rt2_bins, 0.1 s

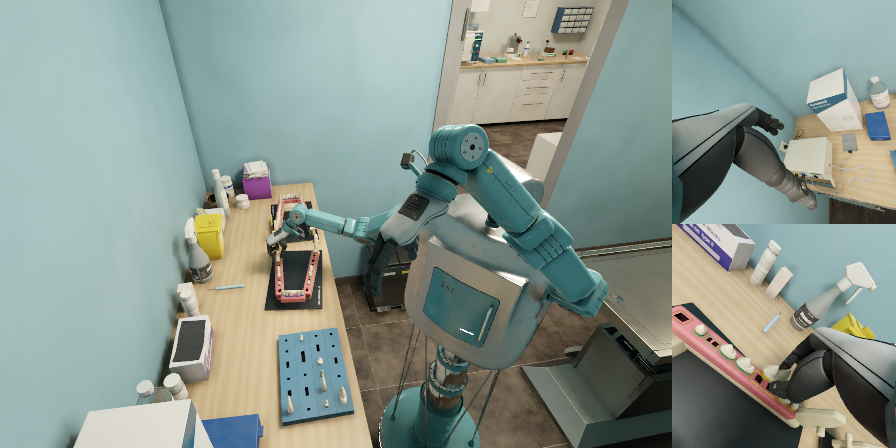R 202 -754 102, 0 0 -100, 79 -62 0, 6, tips 15 32 124, 15 63 126, 7 44 64. L 485 -5 693, 8 0 -100, -100 0 -8, 96, tips 15 12 123, 21 -106 124, 4 -106 125. Base. Camera 873 234 1108, -59 -56 -58, -69 73 -1

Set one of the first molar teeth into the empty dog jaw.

0 128 128 128 128 128 128 255 128 128 128 128 128 128 128 128 128 128 128 128 128 128 128 0 128 128 128 128 128 128 128 128 128 128 128 128
